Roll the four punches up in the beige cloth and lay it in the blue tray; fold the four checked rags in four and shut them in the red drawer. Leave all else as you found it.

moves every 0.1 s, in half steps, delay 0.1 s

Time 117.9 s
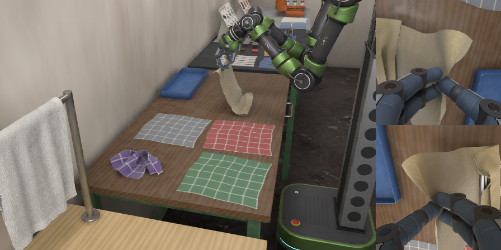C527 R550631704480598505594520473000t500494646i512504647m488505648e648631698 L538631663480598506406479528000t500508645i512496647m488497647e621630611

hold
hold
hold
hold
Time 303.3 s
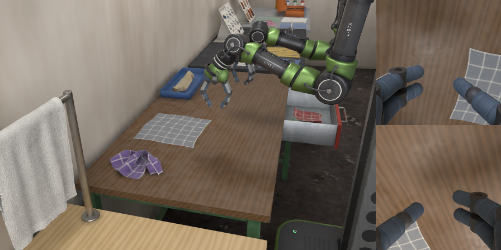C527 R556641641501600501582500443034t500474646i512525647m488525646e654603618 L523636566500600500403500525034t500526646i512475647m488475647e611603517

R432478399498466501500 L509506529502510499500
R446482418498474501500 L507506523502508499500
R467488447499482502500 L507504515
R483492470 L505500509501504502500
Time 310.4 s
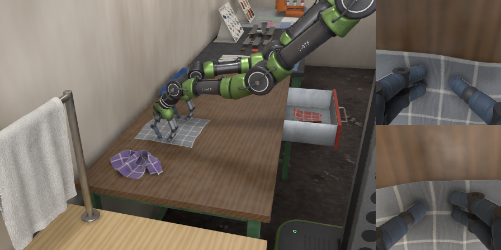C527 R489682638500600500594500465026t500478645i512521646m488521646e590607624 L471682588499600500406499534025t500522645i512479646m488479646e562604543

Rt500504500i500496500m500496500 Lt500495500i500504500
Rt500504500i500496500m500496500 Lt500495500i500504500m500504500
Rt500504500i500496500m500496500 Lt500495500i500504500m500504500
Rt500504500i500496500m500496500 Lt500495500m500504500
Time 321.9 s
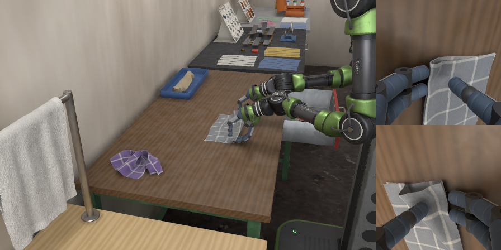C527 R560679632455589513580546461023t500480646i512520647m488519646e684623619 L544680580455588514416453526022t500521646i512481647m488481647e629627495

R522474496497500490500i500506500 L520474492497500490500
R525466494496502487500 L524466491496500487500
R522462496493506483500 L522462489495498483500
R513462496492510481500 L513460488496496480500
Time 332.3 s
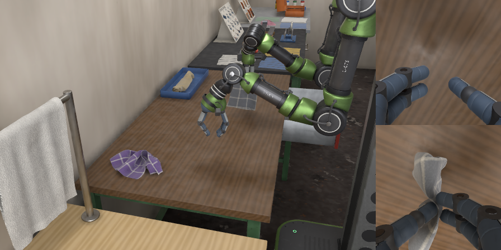C527 R564644644499600497516497401000t500491644i512506646m488508646e642629619 L520657548500600500400500495022t500521646i512481647m488481647e612629515

R587498587504510499500
R589498586504510499500
R590496584502510499500
R589498582504510499500
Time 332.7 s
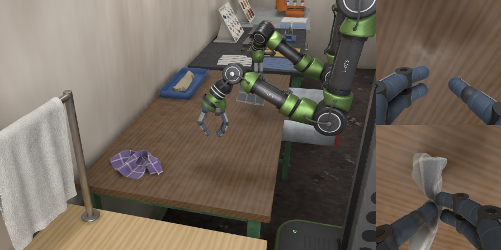C527 R577644657499600498511499401000t500491644i512506646m488508646e651629618 L520657548500600500400500495022t500521646i512481647m488481647e612629515

R589498580504510499500
R588498578504510499500
R590500575502512499500
R593498572502512499500
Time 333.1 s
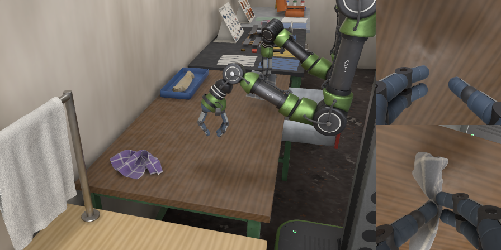C527 R590643670500600499506499400000t500491644i512506646m488508646e657629615 L520657548500600500400500495022t500521646i512481647m488481647e612629515

R597500571501512498500
R599500571502512499500
R600502570502512499500
R604502567502514499500
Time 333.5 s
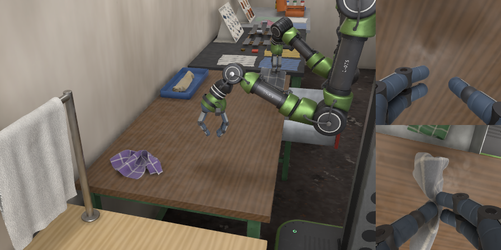C527 R605644681500600499499499400000t500491644i512506646m488508646e659628611 L520657548500600500400500495022t500521646i512481647m488481647e612629515

R604502567502514499500
R606502566502514499500
R606504566501512498500
R605504564501512498500
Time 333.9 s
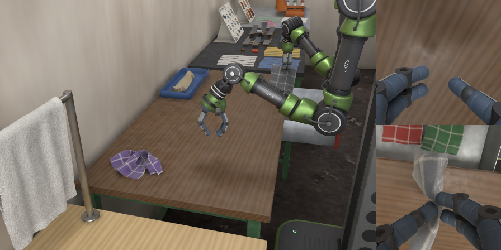C527 R620644691499600499492499400000t500491644i512506646m488508646e657628607 L520657548500600500400500495022t500521646i512481647m488481647e612629515

R603506563501512498500
R598506562502512499500
R596506561502512499500
R591506560502514499500
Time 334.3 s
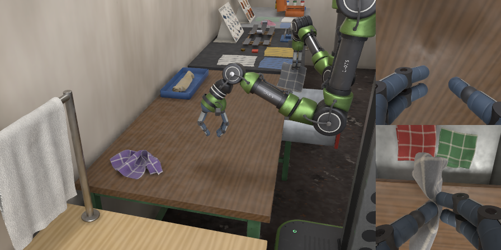C527 R635645701500600499486499401000t500491644i512506646m488508646e653629609 L520657548500600500400500495022t500521646i512481647m488481647e612629515

R586506558500514500500
R580508557500514500500
R573508555502512499500
R567512555501510498500
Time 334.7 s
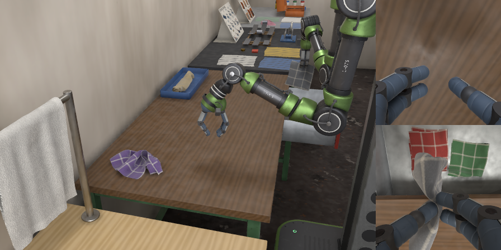C527 R648647710499600499479499402000t500491644i512506646m488508646e651629615 L520657548500600500400500495022t500521646i512481647m488481647e612629515

R562518554501508498500
R560526553
R558534554502504499500
R555542552500504500500
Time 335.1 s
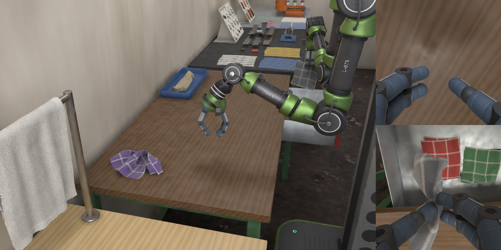C527 R657650719500600499475499403000t500491644i512506646m488508646e650629623 L520657548500600500400500495022t500521646i512481647m488481647e612629515

R551550551502504499500
R545556547500504500500
R540558544502504499500
R534560536502504499500
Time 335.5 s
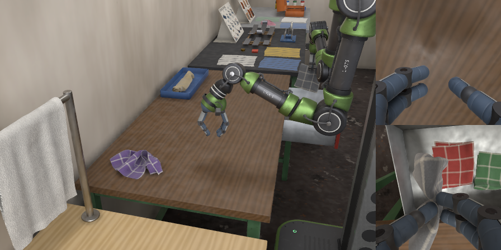C527 R665657727500600499473499404000t500491644i512506646m488508646e651629628 L520657548500600500400500495022t500521646i512481647m488481647e612629515

R526558530502504499500
R518558524
R512558519
R508560514
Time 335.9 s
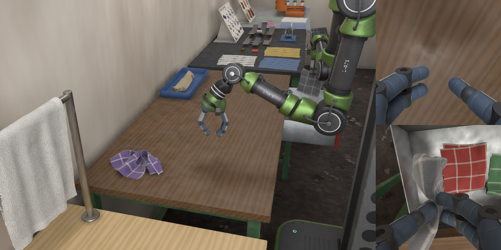C527 R669667732500600499471499404000t500491644i512506646m488508646e652628631 L520657548500600500400500495022t500521646i512481647m488481647e612629515

R505560511
R504554507
R503546503
R502532501
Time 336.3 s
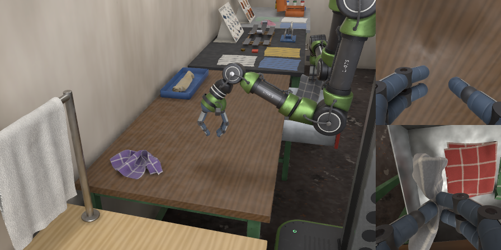C527 R669677734500600499471500404000t500491644i512506646m488508646e652628632 L520657548500600500400500495022t500521646i512481647m488481647e612629515

hold
hold
hold
hold
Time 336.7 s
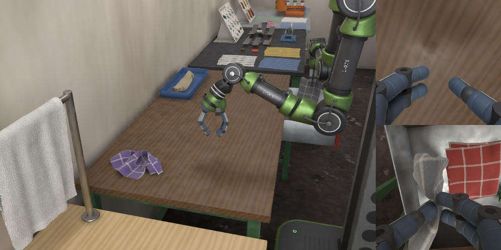C527 R669679734500600500471500404000t500491644i512506646m488508646e652628632 L520657548500600500400500495022t500521646i512481647m488481647e612629515

hold
hold
hold
R501496498
hold
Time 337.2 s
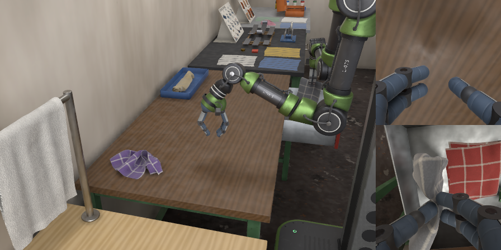C527 R669679734500600500471500404000t500491644i512506646m488508646e652628632 L520657548500600500400500495022t500521646i512481647m488481647e612629515

hold
R501498498
hold
hold
hold
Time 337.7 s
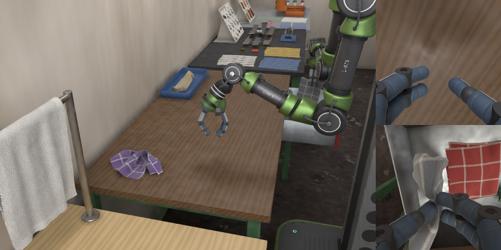C527 R669679734500600500471500404000t500491644i512506646m488508646e652628632 L520657548500600500400500495022t500521646i512481647m488481647e612629515

hold
R499504490
R497510482502500499500
R493520471506500498500
R490528461508500498500
R489534455508500498500
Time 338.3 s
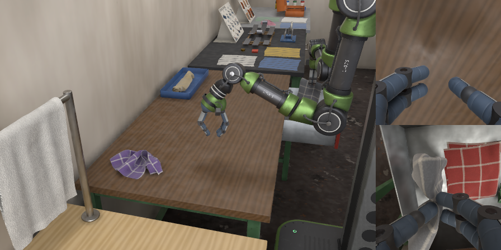C527 R669680732500600500471501404000t500491644i512506646m488508646e652628630 L520657548500600500400500495022t500521646i512481647m488481647e612629515

R488538453508500498500
R488540453510500497500
R487542452512500498500
R487542452512500498500
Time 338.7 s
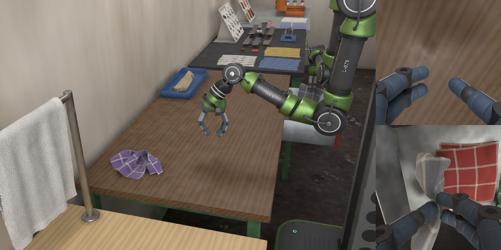C527 R667687725502600505471506404000t500491644i512506646m488508646e650629618 L520657548500600500400500495022t500521646i512481647m488481647e612629515

R487542452512500498500
R487542452511500497500
R488542453511500497500
R488544453511500497500
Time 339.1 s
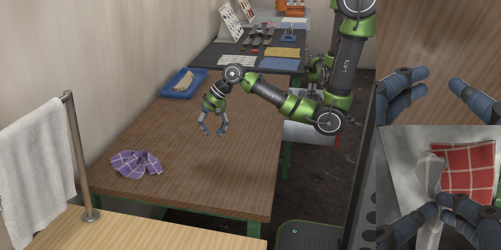C527 R665692719503599511471511405000t500491644i512506646m488508646e649629611 L520657548500600500400500495022t500521646i512481647m488481647e612629515

R488544453510500497500
R488542453510500497500
R487540456511500497500
R489540455511500497500
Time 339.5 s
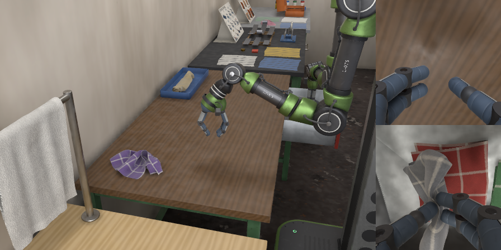C527 R663699712505599516471517406000t500491644i512506646m488508646e649628603 L520657548500600500400500495022t500521646i512481647m488481647e612629515

R489538457511500497500
R489536457511500497500
R490534459513500496500
R490534459513500496500
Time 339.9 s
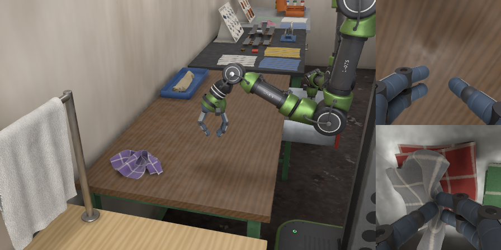C527 R661705706507597522472523407000t500491644i512506646m488508646e650626596 L520657548500600500400500495022t500521646i512481647m488481647e612629515

R490532459514500498500
R488530462514500498500
R490530461514500498500
R491524469511500497500
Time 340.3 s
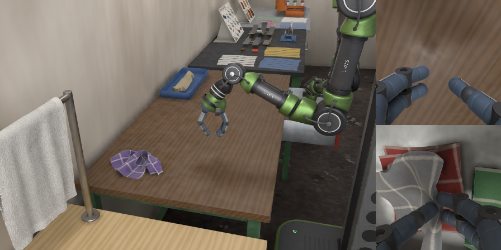C527 R659711700509595529472531409000t500491644i512506646m488508646e651625589 L520657548500600500400500495022t500521646i512481647m488481647e612629515

R492520473510498497500
R495512485
hold
hold
